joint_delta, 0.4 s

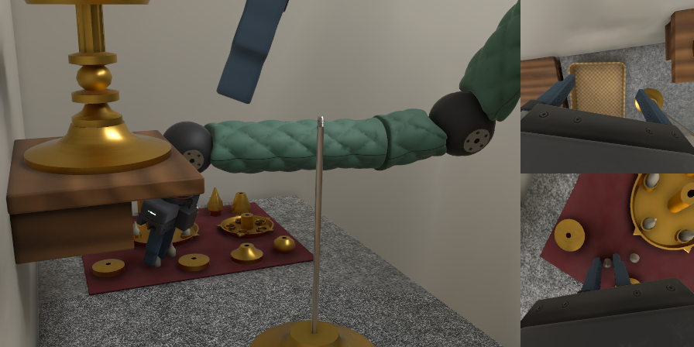R joints 21 20 -12 75 8 -78 43, 853 -427 787, 27 -21 -94, -59 -81 1, 21. L joints 51 33 -51 109 42 -102 41, 803 142 1155, 35 5 -93, -19 -97 -13, 110. Torso joints 915. Base. Camera 876 545 1205, -20 -94 -27, -98 21 0

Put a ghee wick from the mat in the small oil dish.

R499501500502501502498491 B500500500
